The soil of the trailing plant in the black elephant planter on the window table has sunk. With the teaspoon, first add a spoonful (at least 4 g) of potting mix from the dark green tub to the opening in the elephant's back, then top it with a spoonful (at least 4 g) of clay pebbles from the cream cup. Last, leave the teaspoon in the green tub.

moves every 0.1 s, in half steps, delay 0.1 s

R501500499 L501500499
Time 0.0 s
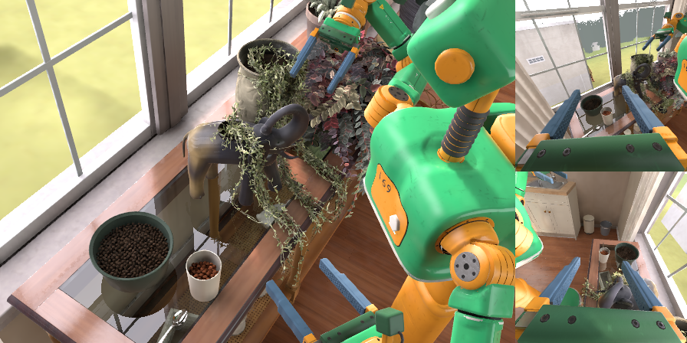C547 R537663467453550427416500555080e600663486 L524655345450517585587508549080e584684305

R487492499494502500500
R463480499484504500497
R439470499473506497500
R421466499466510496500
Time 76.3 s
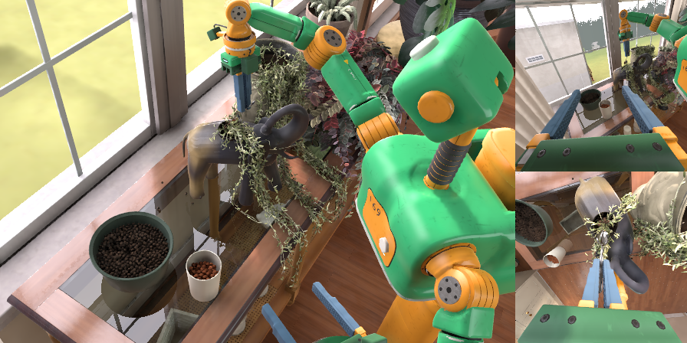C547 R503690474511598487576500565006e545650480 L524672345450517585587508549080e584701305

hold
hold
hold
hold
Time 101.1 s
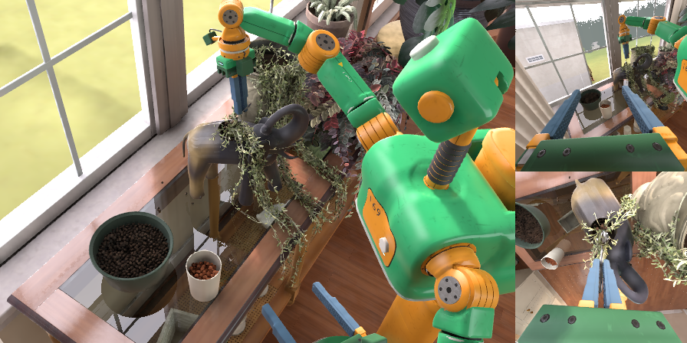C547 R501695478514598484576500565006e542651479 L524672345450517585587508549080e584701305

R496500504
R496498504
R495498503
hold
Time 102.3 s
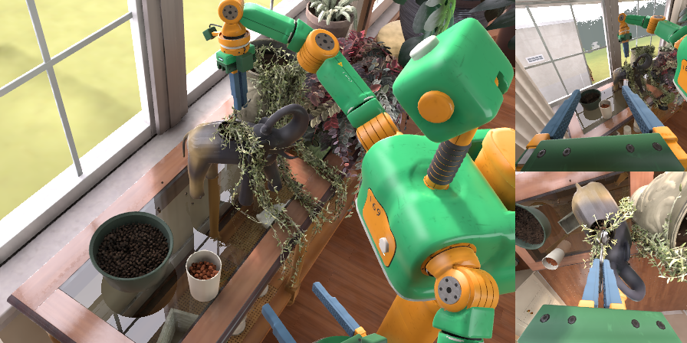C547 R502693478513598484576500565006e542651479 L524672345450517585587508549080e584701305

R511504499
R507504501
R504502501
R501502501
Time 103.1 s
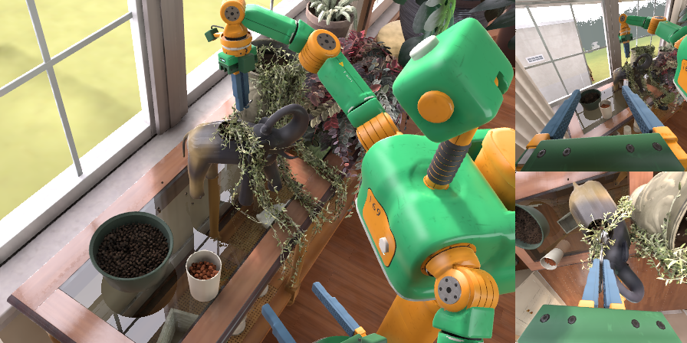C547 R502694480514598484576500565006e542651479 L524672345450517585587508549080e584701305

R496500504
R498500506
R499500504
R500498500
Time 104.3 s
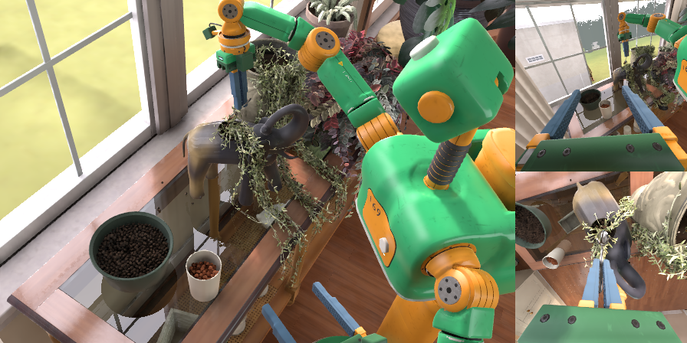C547 R501692477513598485576500565006e542649478 L524671345450517585587508549080e584701305

R503502487
R504500493
hold
hold
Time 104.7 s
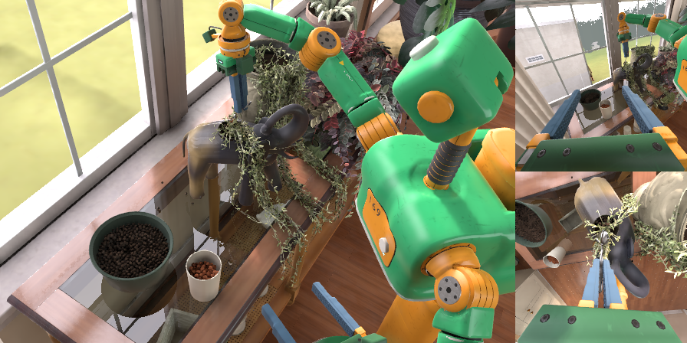C547 R502692475513598484576500565006e542649478 L524672345450517585587508549080e584701305

hold
hold
hold
R503500497
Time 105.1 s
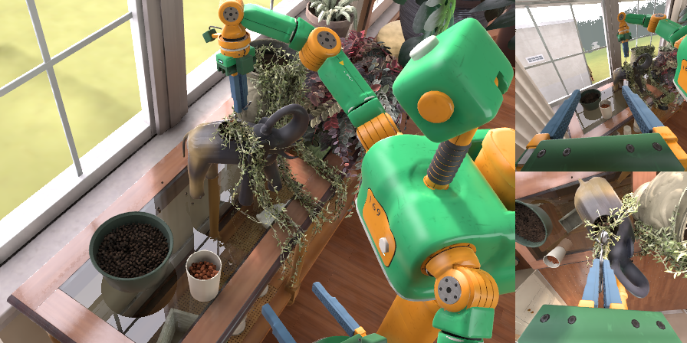C547 R502692475513598484576500565006e542649478 L524672345450517585587508549080e584701305

hold
hold
hold
hold
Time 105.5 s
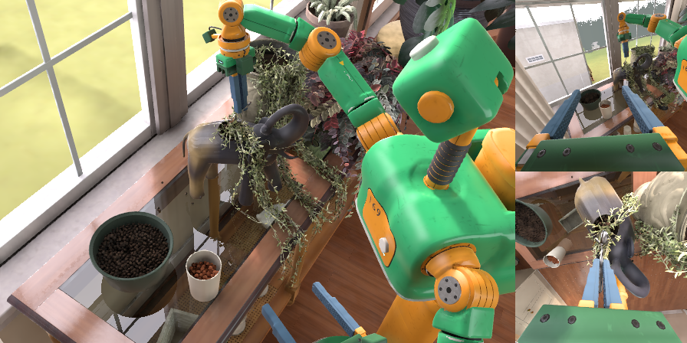C547 R502692475514598484576500565006e542649478 L524672345450517585587508549080e584701305

hold
hold
hold
hold
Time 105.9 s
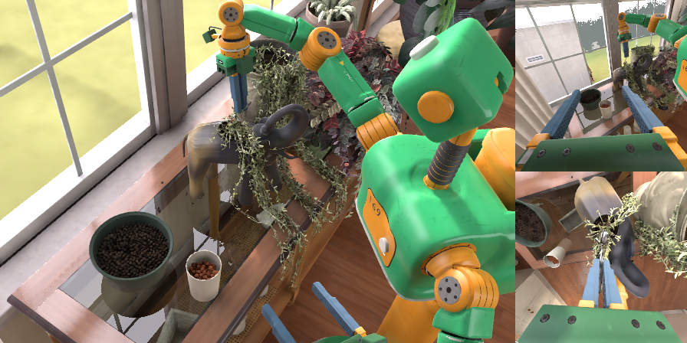C547 R502692475513598484576500565006e542649478 L524672345450517585587508549080e584701305

hold
hold
hold
hold
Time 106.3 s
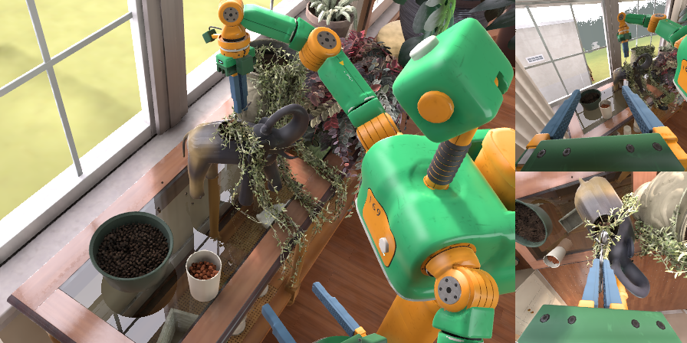C547 R502692475513598484576500565006e542649478 L524672345450517585587508549080e584701305

hold
hold
hold
hold
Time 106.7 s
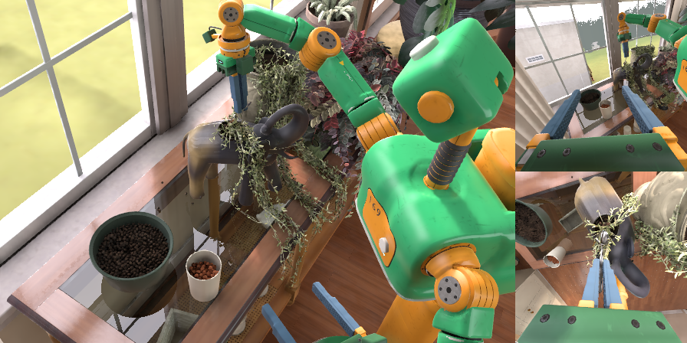C547 R502692475513598484576500565006e542649478 L524672345450517585587508549080e584701305

hold
hold
hold
hold
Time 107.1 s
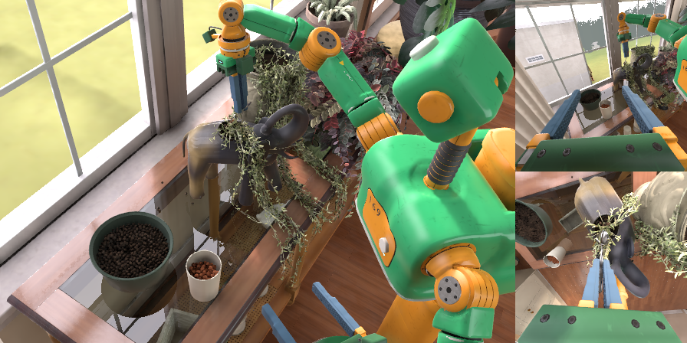C547 R502692475513598484576500565006e542649478 L524672345450517585587508549080e584701305

hold
hold
hold
hold
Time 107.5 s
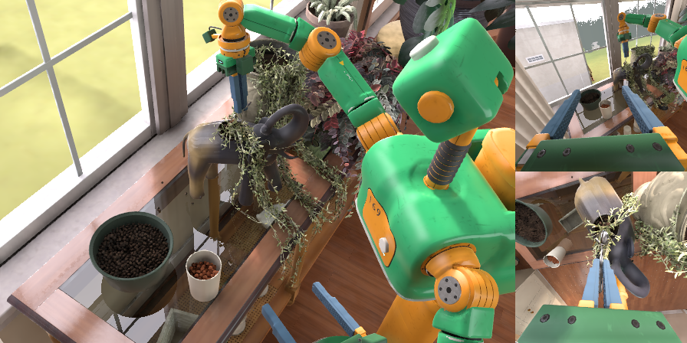C547 R502692475513598484576500565006e542649478 L524672345450517585587508549080e584701305

hold
hold
hold
hold
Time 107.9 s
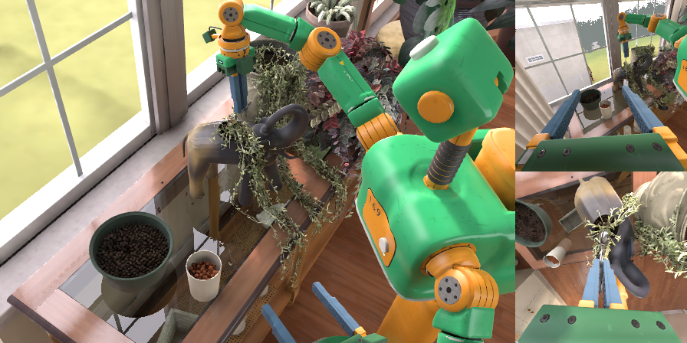C547 R502692475513598484576500565006e542649478 L524672345450517585587508549080e584701305

hold
hold
hold
hold
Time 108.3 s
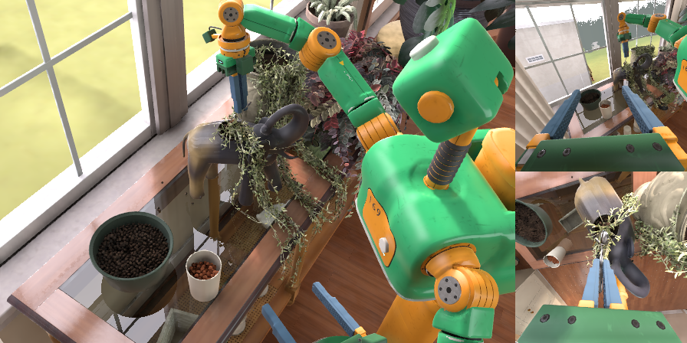C547 R502692475513598484576500565006e542649478 L524672345450517585587508549080e584701305

hold
hold
hold
hold
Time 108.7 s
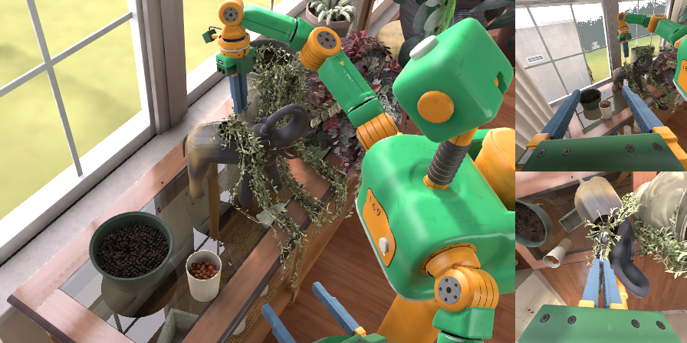C547 R502692475513598484576500565006e542649478 L524672345450517585587508549080e584701305

hold
hold
hold
hold
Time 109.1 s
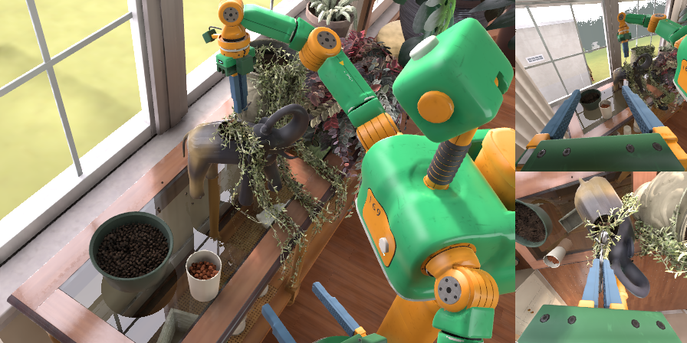C547 R502692475513598484576500565006e542649478 L524672345450517585587508549080e584701305

hold
hold
hold
hold
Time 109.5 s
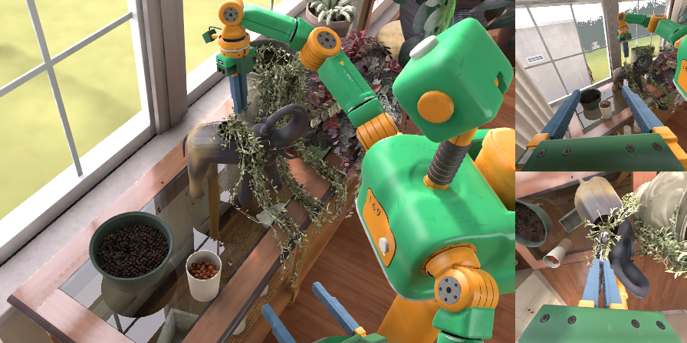C547 R502692475513598484576500565006e542649478 L524672345450517585587508549080e584701305

hold
hold
hold
hold
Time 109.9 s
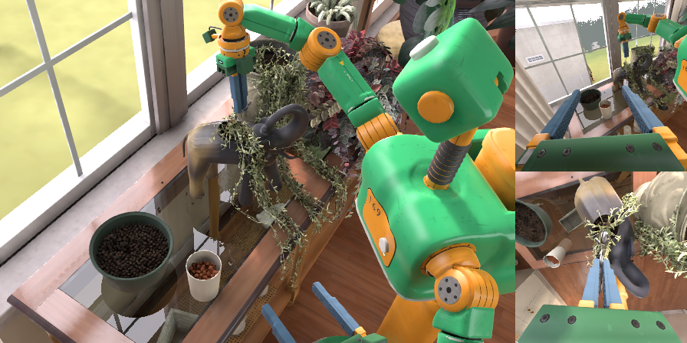C547 R502692475513598484576500565006e542649478 L524672345450517585587508549080e584701305

hold
hold
hold
hold
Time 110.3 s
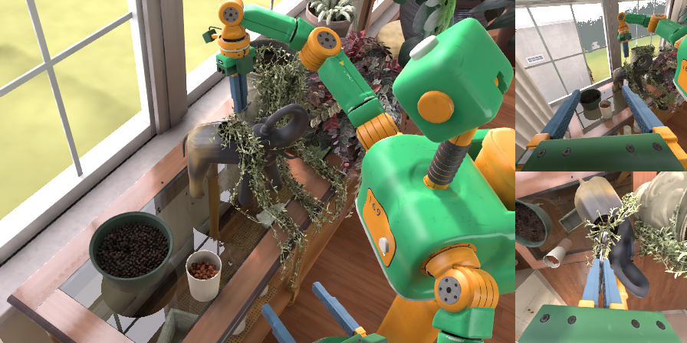C547 R502692475513598484576500565006e542649478 L524672345450517585587508549080e584701305

hold
hold
hold
hold
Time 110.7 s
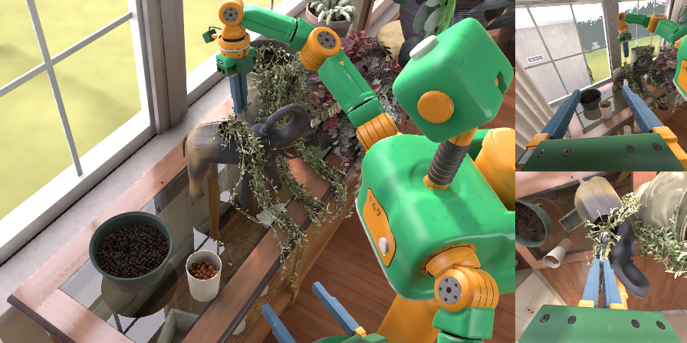C547 R502692475513598484576500565006e542649478 L524672345450517585587508549080e584701305

hold
hold
hold
hold
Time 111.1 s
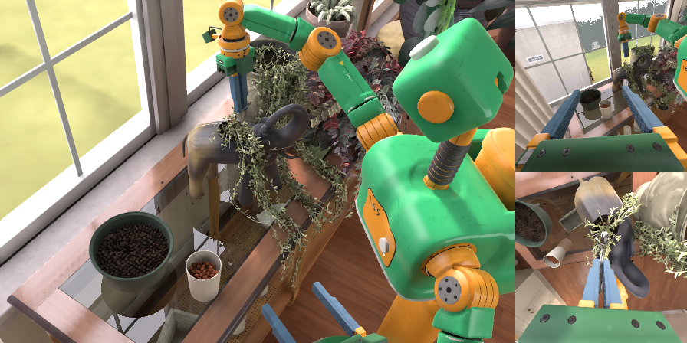C547 R502692475513598484576500565006e542649478 L524672345450517585587508549080e584701305

hold
hold
hold
hold
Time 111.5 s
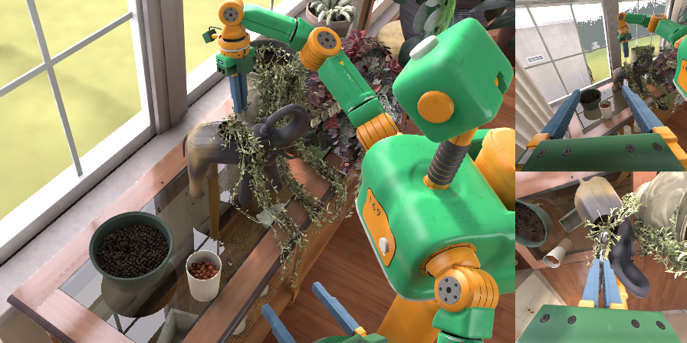C547 R502692475513598484576500565006e542649478 L524672345450517585587508549080e584701305

hold
hold
hold
hold
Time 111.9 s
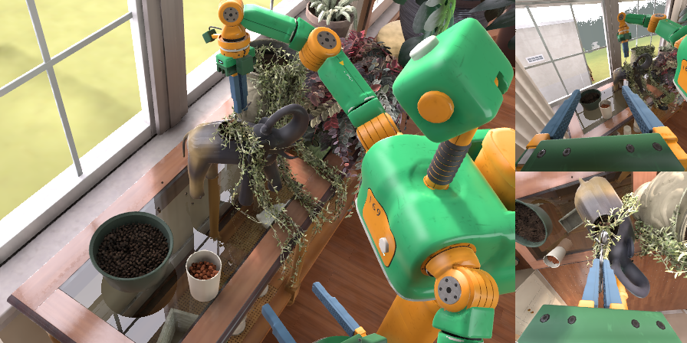C547 R502692475513598484576500565006e542649478 L524672345450517585587508549080e584701305

hold
hold
hold
hold
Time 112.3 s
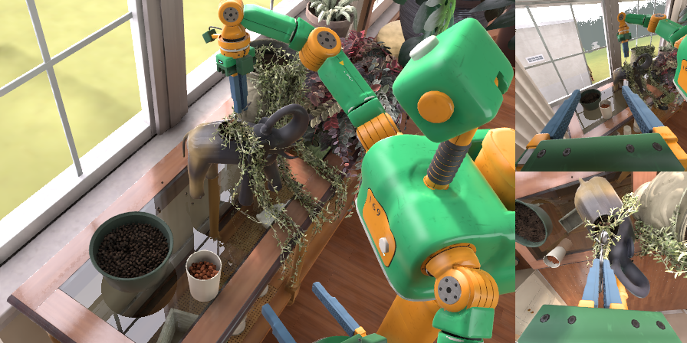C547 R502692475513598484576500565006e542649478 L524672345450517585587508549080e584701305

hold
hold
hold
hold
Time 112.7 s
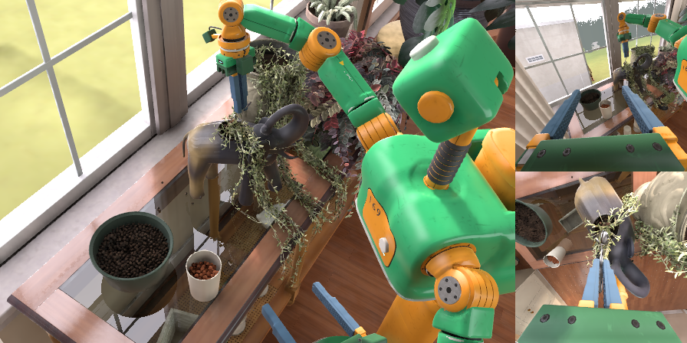C547 R502692475513598484576500565006e542649478 L524672345450517585587508549080e584701305

hold
hold
hold
hold
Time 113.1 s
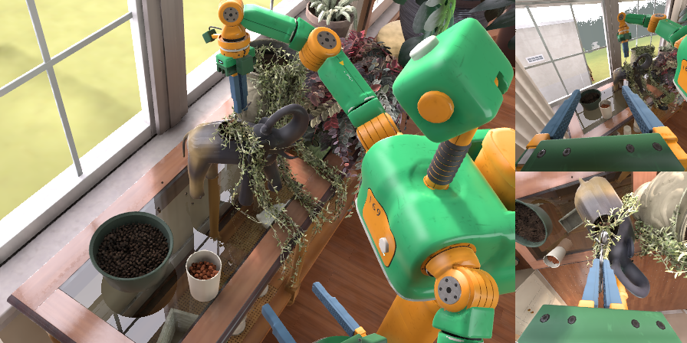C547 R502692475513598484576500565006e542649478 L524672345450517585587508549080e584701305

hold
hold
hold
hold
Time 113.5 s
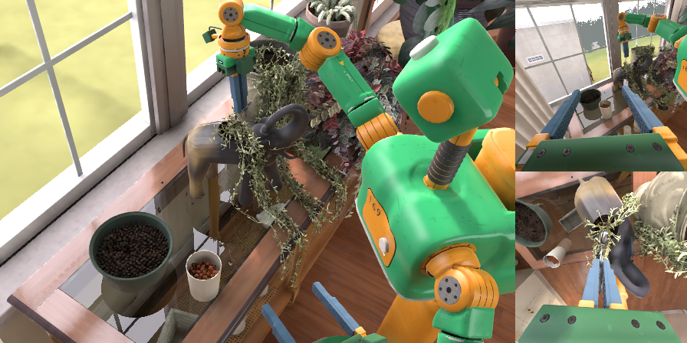C547 R502692475513598484576500565006e542649478 L524672345450517585587508549080e584701305

hold
hold
hold
hold
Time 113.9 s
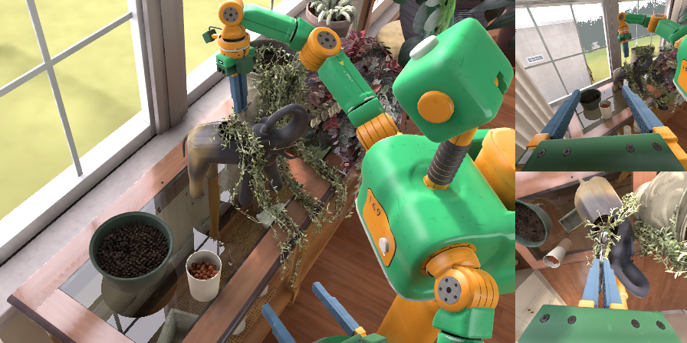C547 R502692475513598484576500565006e542649478 L524672345450517585587508549080e584701305

hold
hold
hold
hold
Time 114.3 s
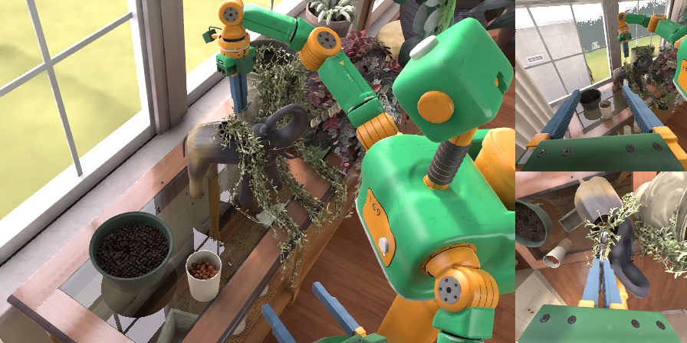C547 R502692475513598484576500565006e542649478 L524672345450517585587508549080e584701305

hold
hold
hold
hold
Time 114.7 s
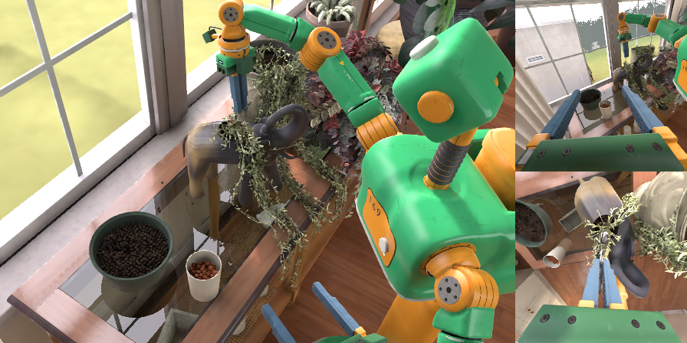C547 R502692475513598484576500565006e542649478 L524672345450517585587508549080e584701305

hold
hold
hold
hold
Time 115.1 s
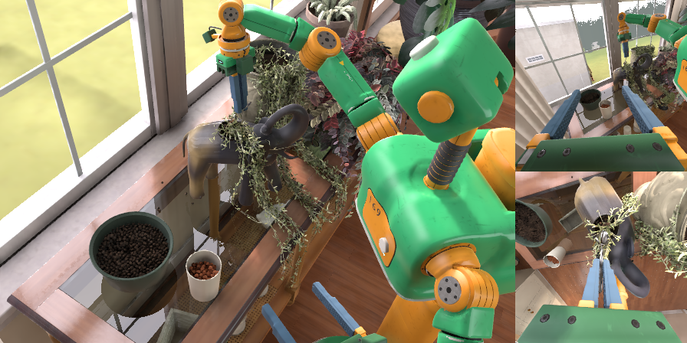C547 R502692475513598484576500565006e542649478 L524672345450517585587508549080e584701305

hold
hold
hold
hold
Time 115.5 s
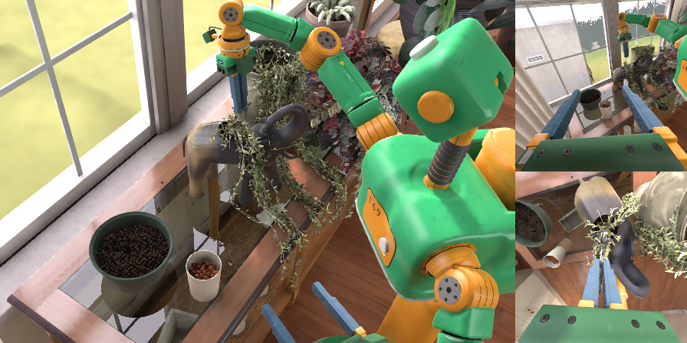C547 R502692475513598484576500565006e542649478 L524672345450517585587508549080e584701305

hold
hold
hold
hold
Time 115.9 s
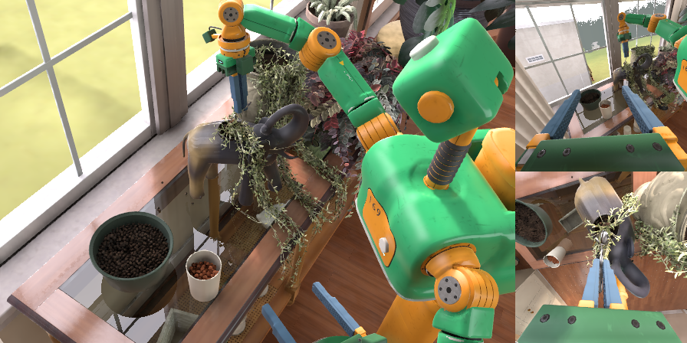C547 R502692475513598484576500565006e542649478 L524672345450517585587508549080e584701305

hold
hold
hold
hold
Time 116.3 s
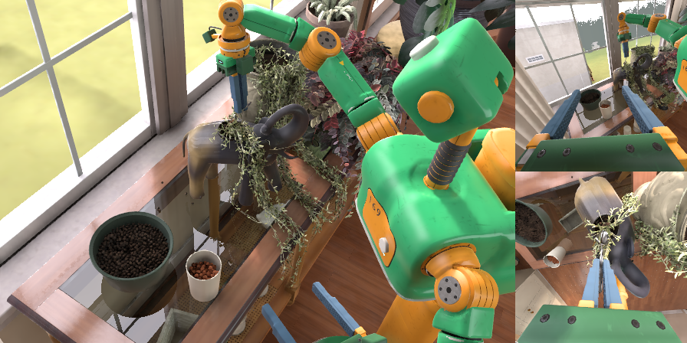C547 R502692475513598484576500565006e542649478 L524672345450517585587508549080e584701305

hold
hold
hold
hold
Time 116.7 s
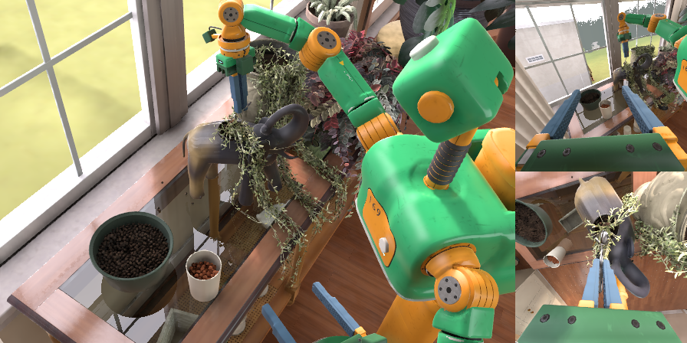C547 R502692475513598484576500565006e542649478 L524672345450517585587508549080e584701305

hold
hold
hold
hold
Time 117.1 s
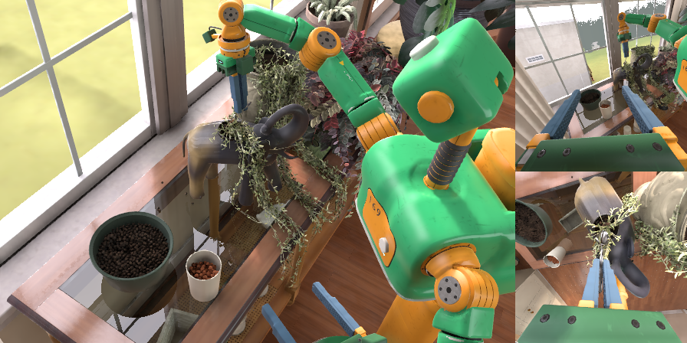C547 R502692475513598484576500565006e542649478 L524672345450517585587508549080e584701305

hold
hold
hold
hold
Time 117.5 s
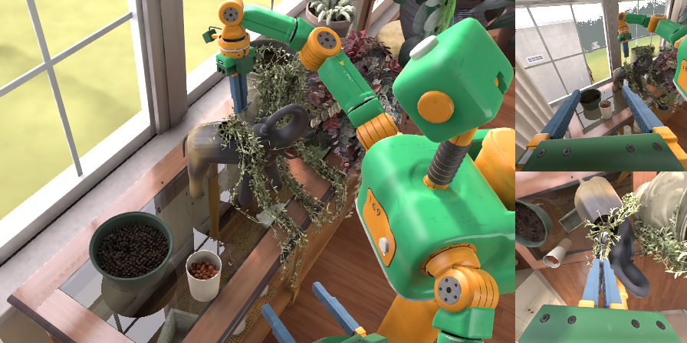C547 R502692475513598484576500565006e542649478 L524672345450517585587508549080e584701305

hold
hold
hold
hold
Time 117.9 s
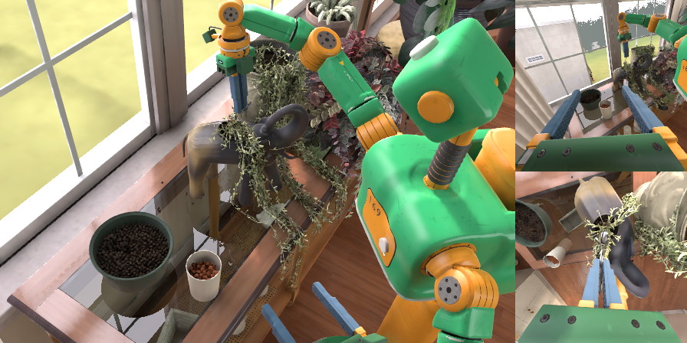C547 R502692475513598484576500565006e542649478 L524672345450517585587508549080e584701305

hold
hold
hold
hold
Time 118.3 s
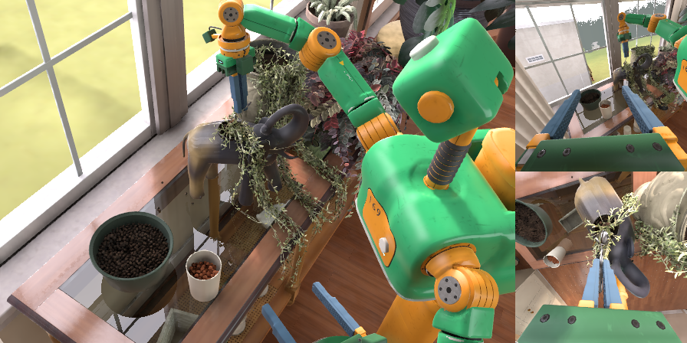C547 R502692475513598484576500565006e542649478 L524672345450517585587508549080e584701305

hold
hold
hold
hold
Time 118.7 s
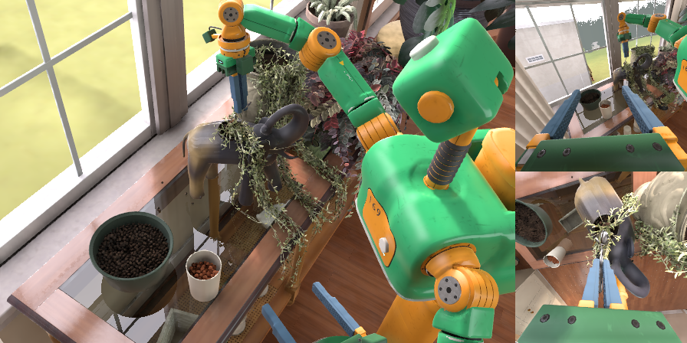C547 R502692475513598484576500565006e542649478 L524672345450517585587508549080e584701305

hold
hold
hold
hold
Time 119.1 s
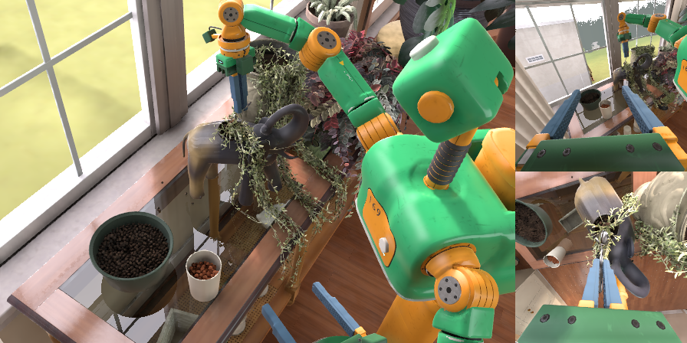C547 R502692475513598484576500565006e542649478 L524672345450517585587508549080e584701305

hold
hold
hold
hold
